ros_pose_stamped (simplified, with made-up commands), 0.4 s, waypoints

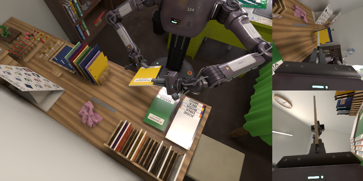R 442 -105 166, 49 69 53, 39 37 -84, 7. L 567 -12 264, 1 -92 -39, -39 -36 84, 6. Base. Camera 929 99 950, -37 -23 -90, -40 92 -8
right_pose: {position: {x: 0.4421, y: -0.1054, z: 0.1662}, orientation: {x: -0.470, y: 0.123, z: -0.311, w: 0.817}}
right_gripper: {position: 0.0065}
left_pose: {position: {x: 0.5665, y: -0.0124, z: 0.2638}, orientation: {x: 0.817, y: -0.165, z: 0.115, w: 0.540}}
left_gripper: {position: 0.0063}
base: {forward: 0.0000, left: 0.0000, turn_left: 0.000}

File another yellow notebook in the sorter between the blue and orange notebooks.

right_pose: {position: {x: 0.4420, y: -0.1054, z: 0.1664}, orientation: {x: -0.469, y: 0.124, z: -0.311, w: 0.817}}
right_gripper: {position: 0.0171}
left_pose: {position: {x: 0.5667, y: -0.0123, z: 0.2638}, orientation: {x: 0.817, y: -0.165, z: 0.116, w: 0.540}}
left_gripper: {position: 0.0003}
base: {forward: 0.0000, left: 0.0001, turn_left: 0.000}
